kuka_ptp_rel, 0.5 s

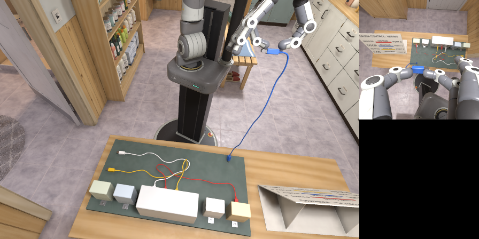R joints -56 -10 2 92 -40 94 97, 342 353 640, 35 18 -92, 41 -91 -3, 22, tips 0 -26 158, 30 95 176, 0 19 160, -30 100 174. Torso joints 843. Base. Camera 850 355 886, -56 -28 -78, -49 87 4

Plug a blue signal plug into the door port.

PTP_REL {A1 -3.78, A2 -0.39, A3 -1.85, A4 3.69, A5 -1.95, A6 -2.93, A7 5.64}
GRIP(7.3)
